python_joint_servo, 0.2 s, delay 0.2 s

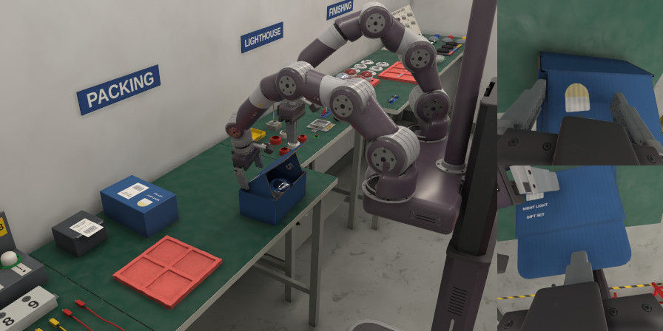R joints -25 21 20 90 0 48 25, 438 -13 266, 1 0 -100, 0 -100 0, 0. L joints -6 47 23 67 28 44 -14, 547 65 141, 0 -33 -95, 0 -95 33, 94. Torso joints 774. Base. Camera -187 1233 911, 48 -74 -47, -85 -52 -3
right.servo_j([-0.440, 0.364, 0.352, 1.573, -0.007, 0.846, 0.440])
right.gripper.move(0.000)
left.servo_j([-0.104, 0.822, 0.399, 1.169, 0.483, 0.775, -0.252])
left.gripper.move(0.094)
torso.move(0.774)
base.move(0.000, 0.000, 0.000)

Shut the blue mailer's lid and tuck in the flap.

right.servo_j([-0.467, 0.313, 0.437, 1.696, -0.006, 0.688, 0.470])
left.servo_j([-0.096, 0.848, 0.407, 1.156, 0.492, 0.759, -0.274])
